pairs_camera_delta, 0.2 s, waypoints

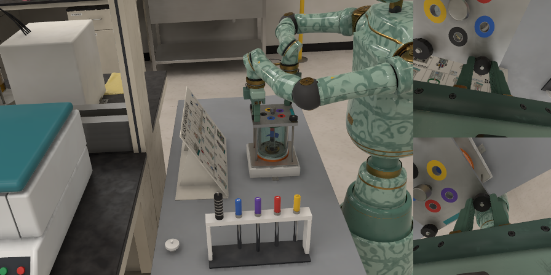R 312 -142 1691, 6 87 50, 34 -49 80, 28. L 180 -77 1598, 6 86 50, 6 50 -86, 27. Base. Camera 982, -6 -87 -50

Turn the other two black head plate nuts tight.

R: position x=+0 y=+1 z=+0 rotation rx=+1.9 ry=+21.9 rz=+13.0 grip=-8 | L: position x=+0 y=+0 z=-1 rotation rx=+1.6 ry=+22.1 rz=+12.7 grip=-5 | base forward=+0 left=+0 turn_left=+0.0
